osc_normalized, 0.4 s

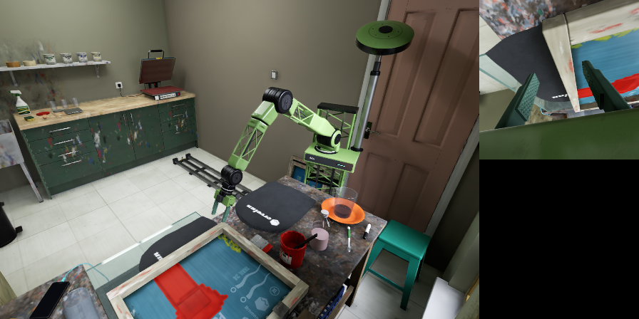R 1016 -308 862, 40 -10 -91, 25 97 0, 73. Base. Camera 1829 323 1736, -76 -47 -46, -53 85 0

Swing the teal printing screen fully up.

[0.164, -0.002, -0.301, 0.000, 0.000, 0.000, -0.25, 0.000, 0.000, 0.000]
